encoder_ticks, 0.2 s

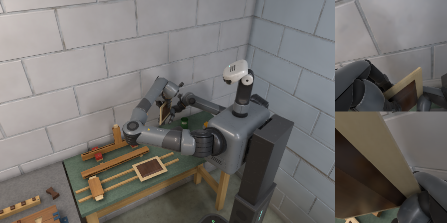R joints 21 33 -24 111 64 -64 62, 554 -29 184, -29 81 -51, 93 11 -35, 61, tips 17 8 124, 27 86 124, 6 86 125, -16 86 121. L joints 76 52 -56 107 -118 78 -97, 540 -25 319, 1 -32 -95, -99 -11 3, 6, tips 18 -34 124, 24 -58 126, 6 -55 123, -13 -51 120. Torso joints 719. Base. Camera -376 874 1180, 58 -58 -58, -71 -71 0
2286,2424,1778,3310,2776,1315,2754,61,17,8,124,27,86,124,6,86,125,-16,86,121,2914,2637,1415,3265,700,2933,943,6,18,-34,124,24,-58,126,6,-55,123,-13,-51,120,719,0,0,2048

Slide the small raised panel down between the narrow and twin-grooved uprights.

2291,2422,1774,3309,2774,1313,2756,62,17,7,124,27,86,124,6,86,125,-16,86,121,2871,2664,1444,3270,726,2892,949,0,22,-76,102,22,-30,112,6,-49,121,-13,-48,119,720,0,0,2048
